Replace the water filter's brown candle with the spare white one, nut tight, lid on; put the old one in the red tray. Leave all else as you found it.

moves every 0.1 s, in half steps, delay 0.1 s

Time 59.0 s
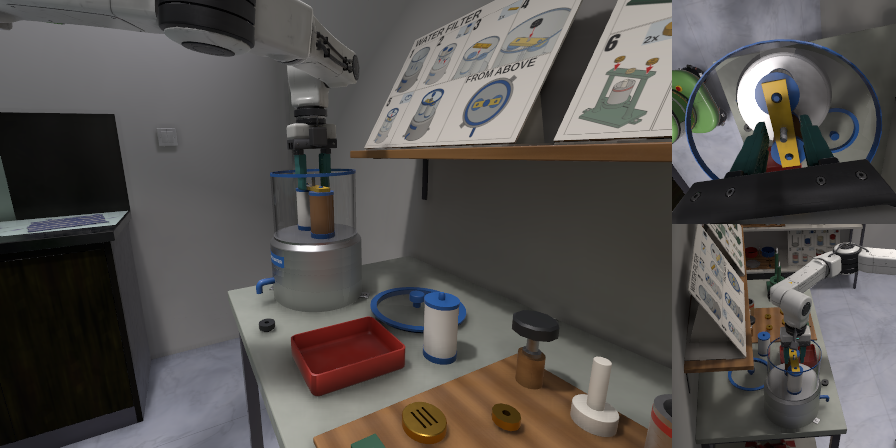C511 R488518430500600500591500542042e467458350

R500502500500502500460
R498500499500500500460
hold
R500498500500500500460
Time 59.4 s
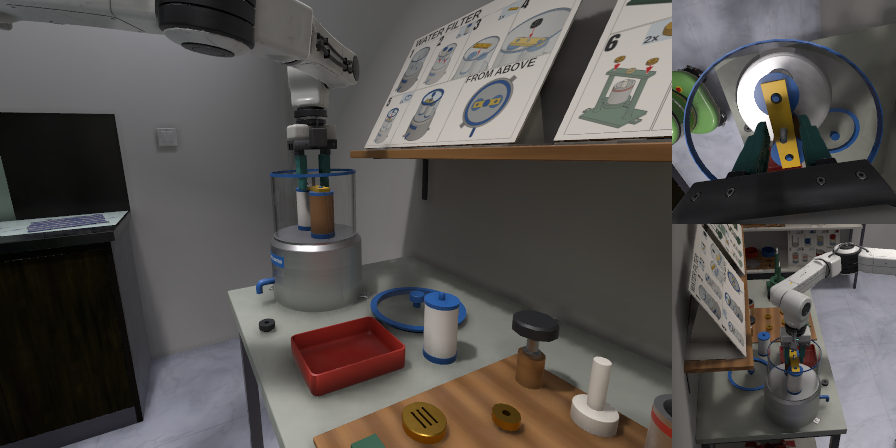C511 R488518430500600500591500542031e467458350

hold
hold
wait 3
R498488499
R498474499
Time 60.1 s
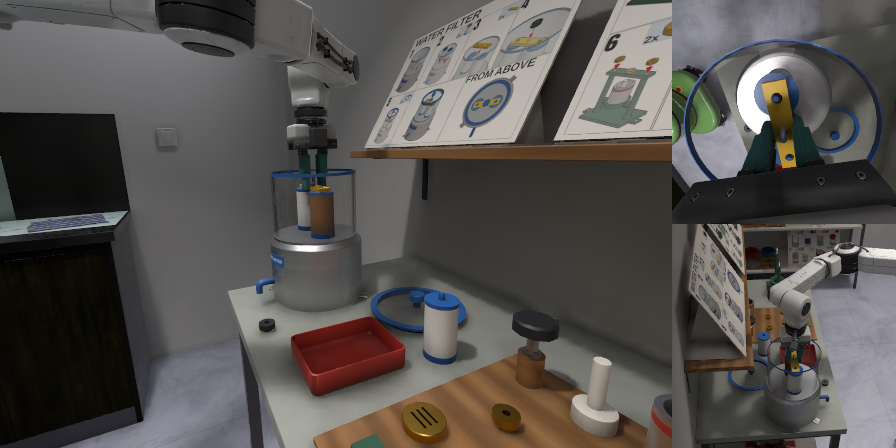C511 R488517430500600500591500542025e467457350

R501458498
R501448498
R498444490500504500500
R494448477500508500500
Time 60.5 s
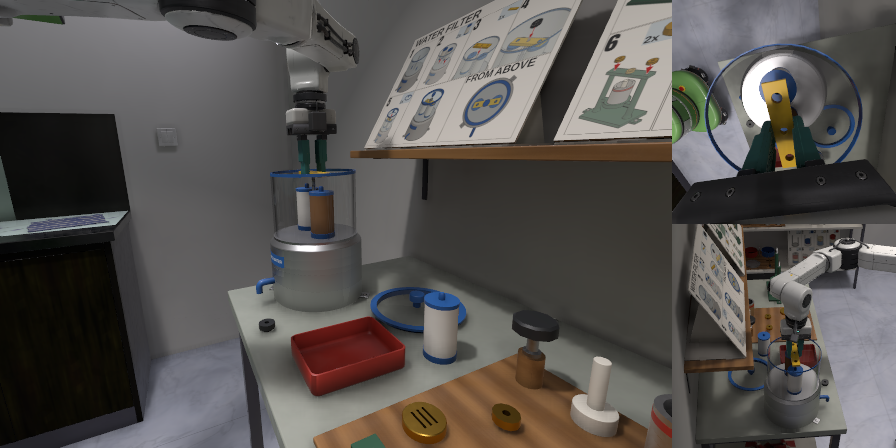C511 R488507430500600500591500541025e468452349

R491456449500516500500e495486451
R487464422499526502500e489494430
R485470404499534502500
R482476396500538500500
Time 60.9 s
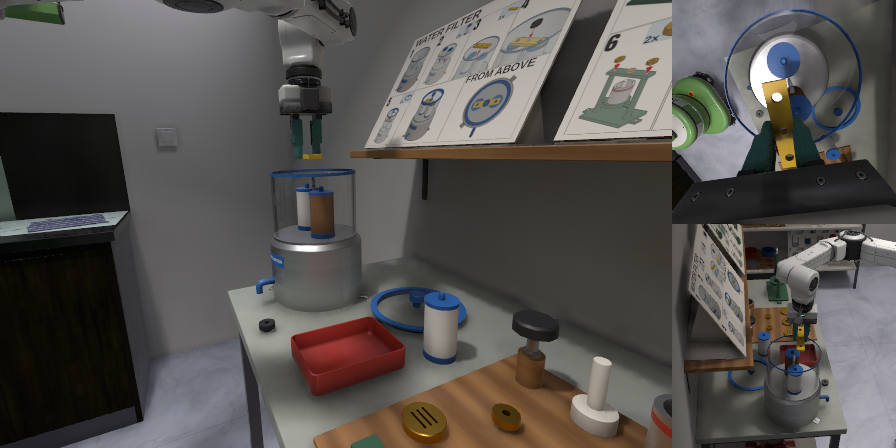C511 R486500415500600500597500525025e466450335

R483488394500540500500
R483502398499540502500
R488522410499538502500
R491544422497536501500
